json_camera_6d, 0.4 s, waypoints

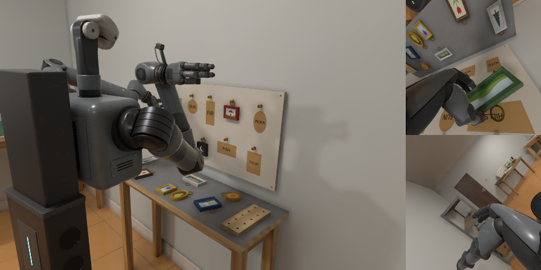R 15 -200 835, 100 0 8, 8 26 -96, 96, tips 17 -10 123, 29 104 124, 6 104 124, -13 40 66. L -195 -148 1481, 65 -14 75, -24 -97 3, 54, tips 17 -11 124, 27 -81 125, 6 -82 124, -13 -42 57. Base. Camera 596, 2 -96 -26
{"right": {"position": [0.015, -0.200, 0.835], "rotation": [0.026, -0.965, -0.262, 0.081, 0.263, -0.961], "gripper": 0.096, "thumb": [0.017, -0.010, 0.123], "index": [0.029, 0.104, 0.124], "middle": [0.006, 0.104, 0.124], "ring": [-0.013, 0.040, 0.066]}, "left": {"position": [-0.195, -0.148, 1.481], "rotation": [-0.722, 0.203, 0.662, -0.245, -0.969, 0.030], "gripper": 0.054, "thumb": [0.017, -0.011, 0.124], "index": [0.027, -0.081, 0.125], "middle": [0.006, -0.082, 0.124], "ring": [-0.013, -0.042, 0.057]}, "base": [0.000, 0.000, 0.000]}

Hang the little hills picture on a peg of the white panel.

{"right": {"position": [0.015, -0.200, 0.835], "rotation": [0.027, -0.965, -0.262, 0.081, 0.263, -0.961], "gripper": 0.096, "thumb": [0.017, -0.011, 0.123], "index": [0.029, 0.104, 0.124], "middle": [0.006, 0.105, 0.124], "ring": [-0.013, 0.040, 0.066]}, "left": {"position": [-0.190, -0.160, 1.482], "rotation": [-0.718, -0.081, 0.691, -0.057, -0.983, -0.174], "gripper": 0.040, "thumb": [0.019, -0.035, 0.120], "index": [0.026, -0.069, 0.123], "middle": [0.006, -0.069, 0.121], "ring": [-0.013, -0.041, 0.057]}, "base": [0.000, 0.000, 0.000]}
